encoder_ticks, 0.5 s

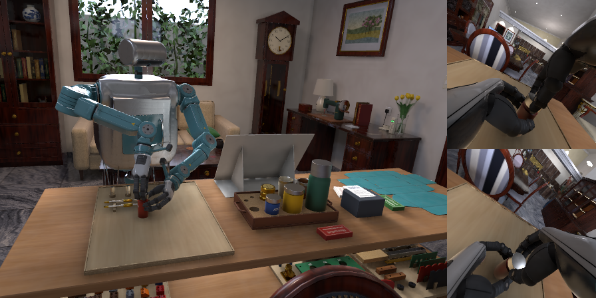R joints 103 20 -113 88 59 -78 110, 588 -136 918, 0 0 -100, 84 -55 0, 32, tips 15 23 124, 24 70 125, 6 70 125. L joints 52 8 -69 66 2 -9 122, 587 -130 879, 8 -95 -31, -100 -8 0, 31, tips 16 -24 124, 24 -69 126, 7 -70 125. Torso joints 295. Base. Camera 1592 -426 1391, -82 50 -28, 50 86 6
3224,2274,757,3052,2721,1156,3300,32,15,23,124,24,70,125,6,70,125,2639,2138,1267,2802,2073,1948,3433,31,16,-24,124,24,-69,126,7,-70,125,295,0,0,2048

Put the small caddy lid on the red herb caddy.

3138,2052,827,2611,2898,874,3593,17,16,40,121,22,61,123,6,63,122,2638,2138,1268,2802,2072,1948,3433,16,18,-44,119,23,-59,123,6,-60,122,296,0,0,2048
